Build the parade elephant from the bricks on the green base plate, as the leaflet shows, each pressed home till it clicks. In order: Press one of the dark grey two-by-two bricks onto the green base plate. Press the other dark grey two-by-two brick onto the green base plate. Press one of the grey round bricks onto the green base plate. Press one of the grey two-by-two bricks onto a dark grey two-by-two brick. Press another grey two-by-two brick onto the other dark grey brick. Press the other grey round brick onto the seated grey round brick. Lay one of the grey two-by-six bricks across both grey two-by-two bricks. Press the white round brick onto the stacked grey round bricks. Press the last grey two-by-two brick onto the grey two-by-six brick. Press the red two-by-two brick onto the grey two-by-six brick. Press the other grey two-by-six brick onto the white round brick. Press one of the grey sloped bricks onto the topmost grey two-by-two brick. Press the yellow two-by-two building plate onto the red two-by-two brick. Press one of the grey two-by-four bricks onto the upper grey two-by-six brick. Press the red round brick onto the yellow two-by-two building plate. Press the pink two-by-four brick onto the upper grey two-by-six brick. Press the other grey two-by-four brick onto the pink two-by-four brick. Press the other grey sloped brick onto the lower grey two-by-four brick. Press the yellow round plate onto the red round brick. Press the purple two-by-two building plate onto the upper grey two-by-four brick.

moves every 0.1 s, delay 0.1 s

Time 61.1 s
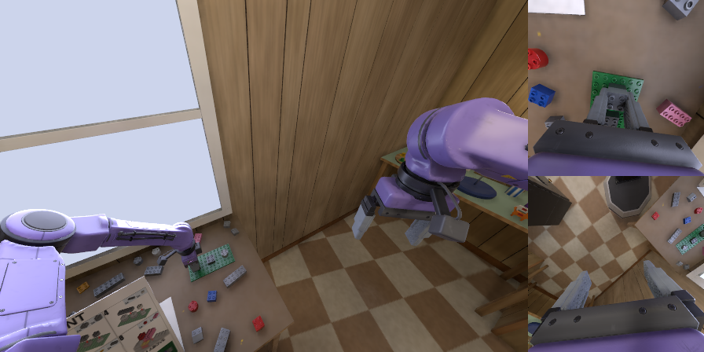C538 R560580303500600500401500512094e619538245 L426692341500600500454500589030e392574297

L500501500500500500517
hold
hold
hold
L500497500
L500485500
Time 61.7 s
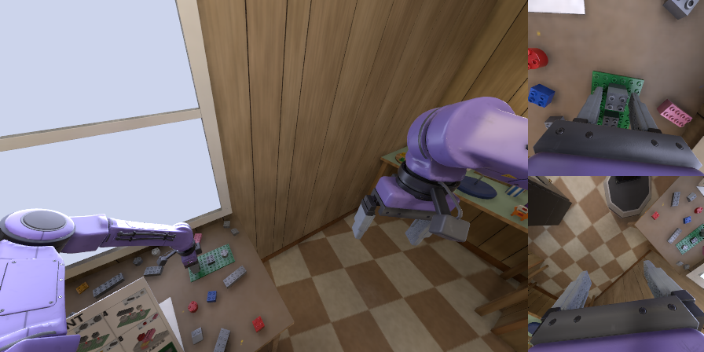C538 R560579303500600500401500512094e619538245 L426692340500600500454500589047e392574296

L504472501e492486491
L518466509e501486499
L533468520500498500500
L543479534502487497500
L545490546504474494500
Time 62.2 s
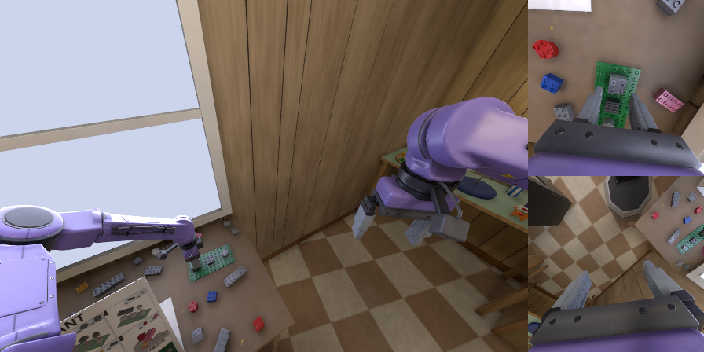C538 R560579303500600500401500512094e620538245 L433681344500600501453499588047e395569298

L540499550507460491500e532505523
L533502550510451490495e531504520
L525504549513446491500e532501518
L520505551514444492500
L515508556515447495500
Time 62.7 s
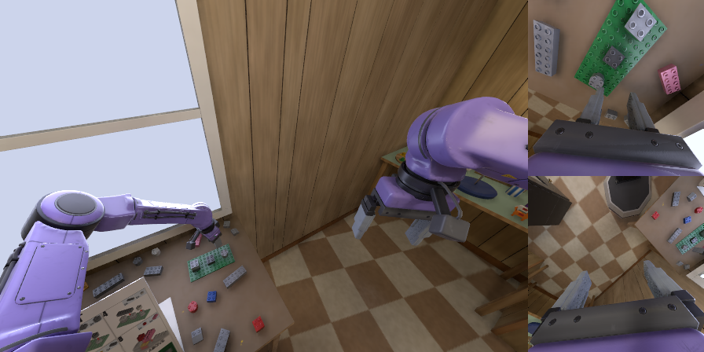C538 R560579303500600500401500512094e619538245 L447681364506599515411499545042e409569307

L510511562514453497500
L506513564510468498500
L503515560506483499500
L500516548
L498516534
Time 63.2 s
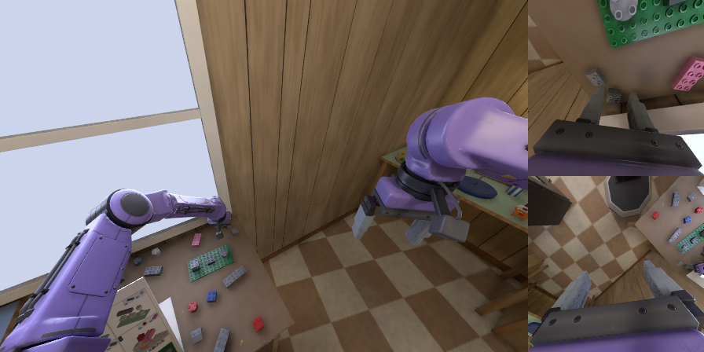C538 R560580303500600500401500512094e619538244 L450686388498596529400500495042e426582313

L498511519
L498506509
hold
L499501501
hold
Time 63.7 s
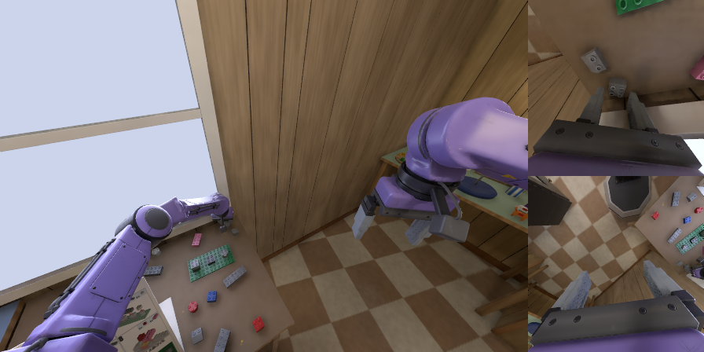C538 R560580303500600500401500512094e619538245 L450689395498595530400500495042e430589313

hold
L500505500
L500510499
L500514499
L500515499
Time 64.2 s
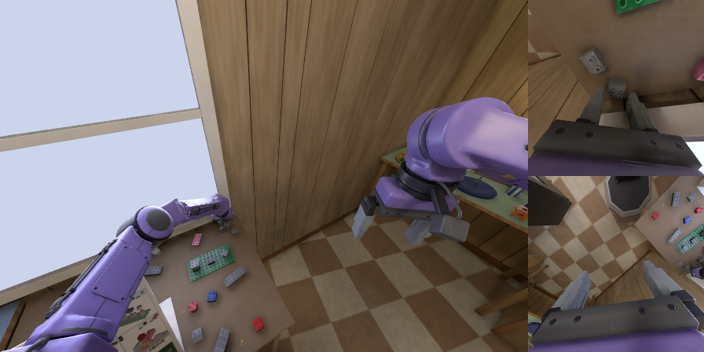C538 R560580303500600500401500512094e619538245 L450691395498595531400500495042e431591313

L500515500
L500514500
L500510500
L500505500501500500477
L500501500
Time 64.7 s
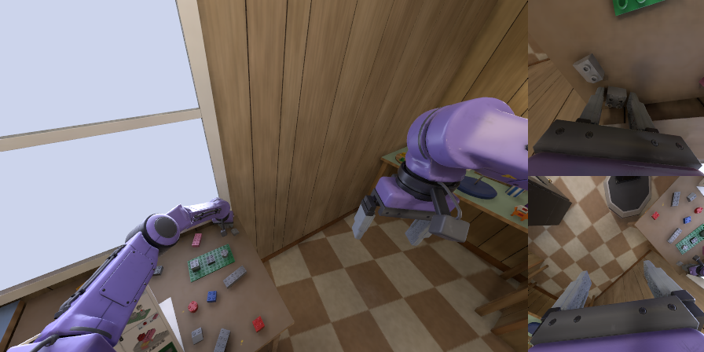C538 R560580303500600500401500512094e619538245 L450697395498595530400500495042e433596312

hold
hold
L500497500
L500485499500501500500e489486502
L499473494500504500500
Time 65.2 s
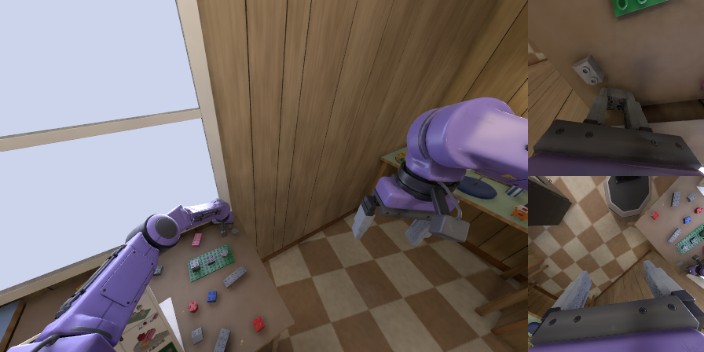C538 R560580303500600500401500512094e619538245 L450696395498595531400500495030e432595312

L494468477499513500500
L489472457499525500500
L486482440499538500500
L486491431499548499500e432472475
L487497429498554499500e429491466
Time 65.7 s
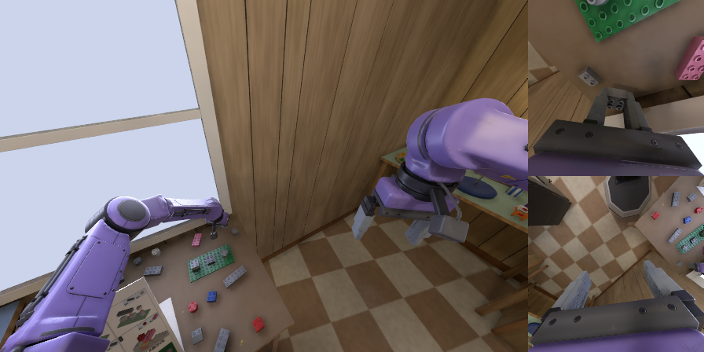C538 R560580303500600500401500512094e619538245 L446686382507595531403499525030e412576309

L487499429499555499500e432503461
L487500433499550499500e442505460
L487501438500543500500e453508463
L490504450500531500500e467508471
L493507463499521500500e479507480
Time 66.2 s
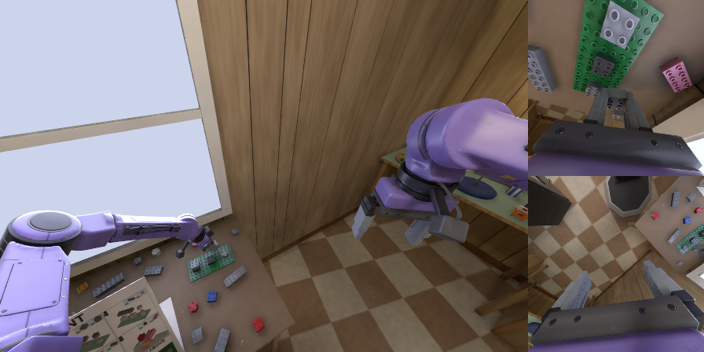C538 R560580303500600500401500512094e620538245 L441686354525595518442499582030e389577294

L496507479499511500500e490505490
Le497500496
L499501497
hold
hold
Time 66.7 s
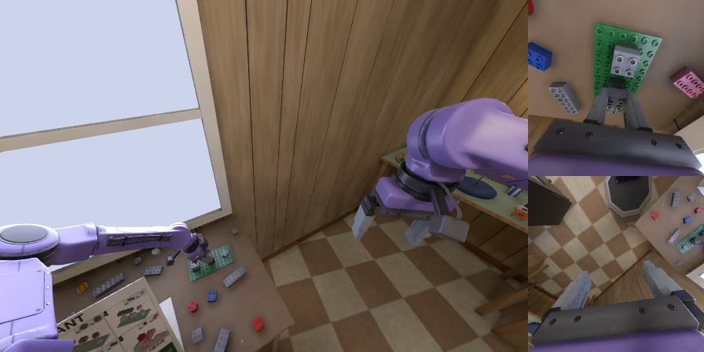C538 R560580303500600500401500512094e619538244 L440688347527595514454500589030e386578291

hold
L500503500
L500505500
L500506500
L500506500
L500505500
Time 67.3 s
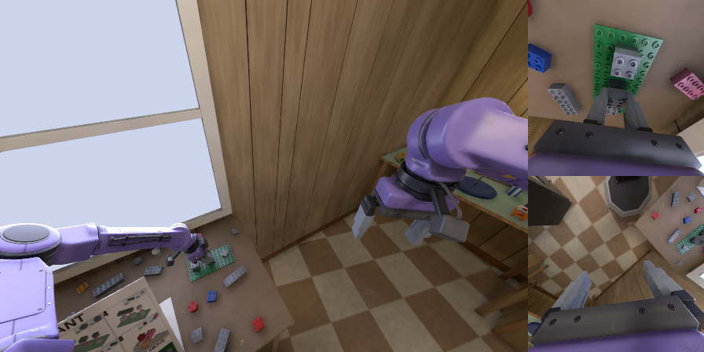C538 R560580303500600500401500512094e619538245 L439689347527595514454500589030e387579292

L500506500
L500506499
L500507499
L500509499
L500510499499500501500
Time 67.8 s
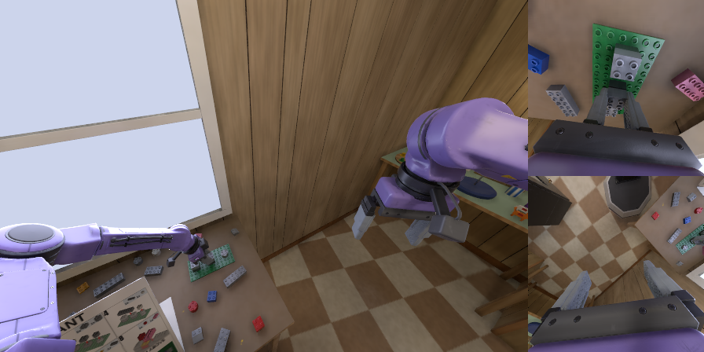C538 R560580303500600500401500512094e619538245 L439690347527595515454499589030e387579293

hold
hold
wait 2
L499505500
L500502500
L500501500500500500500
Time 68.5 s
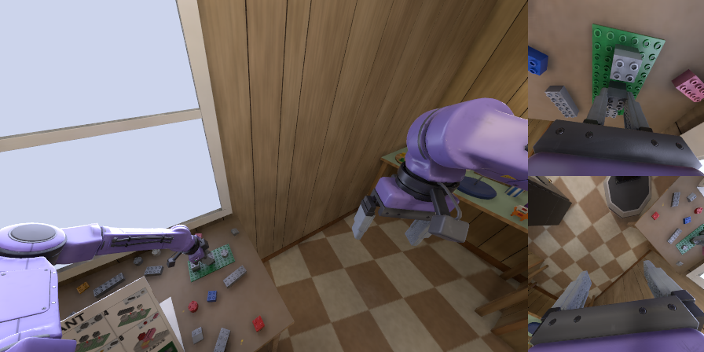C538 R560580303500600500401500512094e619538245 L439691348527595515454499589030e387579293

L500501500500500500517
hold
hold
hold
L499497500
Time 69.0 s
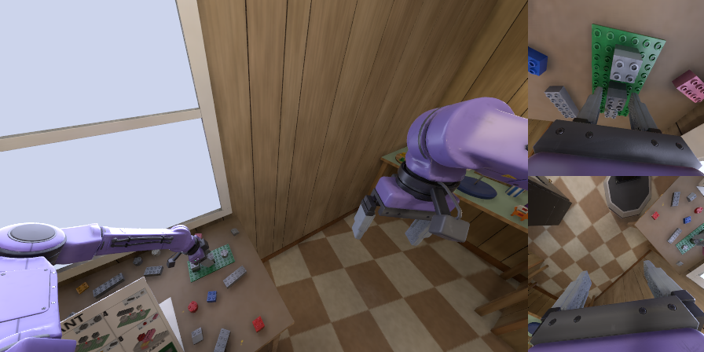C538 R560580303500600500401500512094e619538245 L440691347527595515454499589047e388579292

L498485499
L493473496
L476473487e475492470
L457481478e466499454
L441493475e465509448
